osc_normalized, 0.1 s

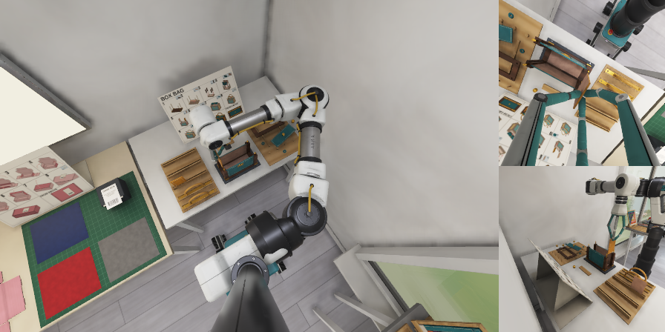R 449 -105 243, 2 -2 -100, 1 100 -2, 4, tips 0 -7 200, 8 5 199, -7 5 200. Base. Camera 30 -36 1132, 31 -18 -93, -50 -87 0

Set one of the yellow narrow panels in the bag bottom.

[0.000, 0.000, -0.015, 0.000, 0.000, 0.000, 1.00, 0.000, 0.000, 0.000, 0.000, 0.000, 0.000, 0.000, 0.000, 0.000, 0.000, 0.000, 0.000]
